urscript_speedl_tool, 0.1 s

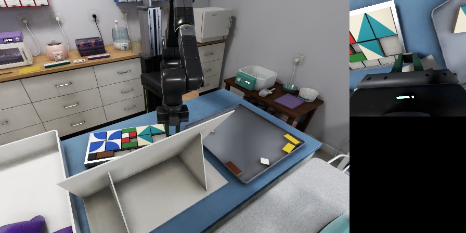R -5 482 550, 0 100 0, 99 0 14, 26. Base. Camera 541, 0 58 81, 100 -1 0

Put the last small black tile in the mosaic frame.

speedl(in_tool([-0.033, -0.067, 0.023, -0.01, -0.04, -0.18]), a=5)
rq_move(217)
set_base([0.000, 0.000, 0.00])
